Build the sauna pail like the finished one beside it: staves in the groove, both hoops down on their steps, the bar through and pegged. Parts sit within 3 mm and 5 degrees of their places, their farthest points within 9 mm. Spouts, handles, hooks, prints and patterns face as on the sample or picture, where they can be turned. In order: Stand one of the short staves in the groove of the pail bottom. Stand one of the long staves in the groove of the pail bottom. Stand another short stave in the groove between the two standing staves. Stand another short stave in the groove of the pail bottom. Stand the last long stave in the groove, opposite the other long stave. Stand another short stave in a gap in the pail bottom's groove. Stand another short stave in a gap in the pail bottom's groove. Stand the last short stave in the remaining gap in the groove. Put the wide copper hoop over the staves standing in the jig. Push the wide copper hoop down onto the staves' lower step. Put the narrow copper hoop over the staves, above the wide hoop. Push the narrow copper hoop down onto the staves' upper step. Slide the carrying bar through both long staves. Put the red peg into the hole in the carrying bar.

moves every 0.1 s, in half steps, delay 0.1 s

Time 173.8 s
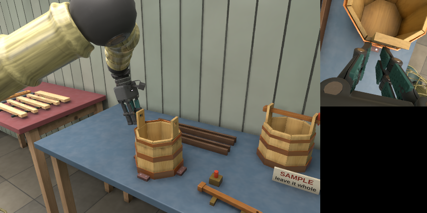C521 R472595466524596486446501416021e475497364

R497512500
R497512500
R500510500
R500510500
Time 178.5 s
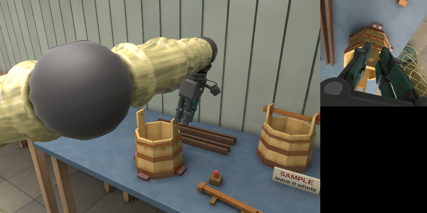C521 R519579434480597514446500416020e477519319

R498564499500500500500
R499550502
R499534502
R497516500
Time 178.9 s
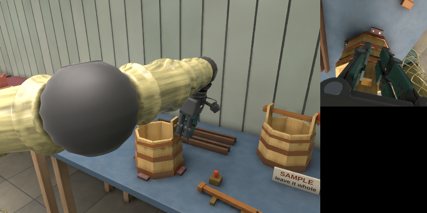C521 R519595434479597514446500416020e478524319

hold
hold
hold
R495502506
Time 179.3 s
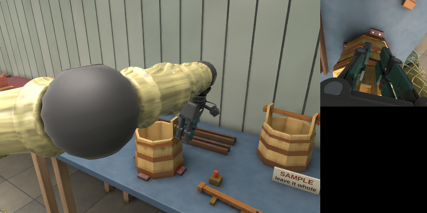C521 R519597433479597514446500416020e478525319

R491506508500502497500
R494510505
R496510502500500500500
R500510500
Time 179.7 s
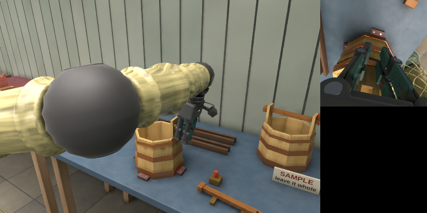C521 R518598435481597514445501416020e478525319

R500512500
R499514502
R499512502
R500512500
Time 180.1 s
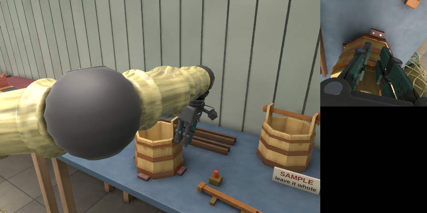C521 R518601435480597514446501416020e479526319

R498512499
R498516499
R500520500
hold
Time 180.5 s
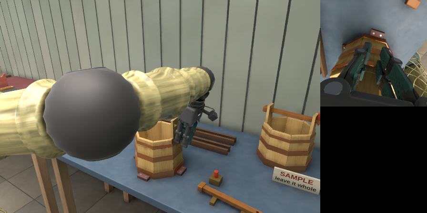C521 R518601434480597514446501416020e479526319

R499520502
hold
hold
R500514500
R500508500
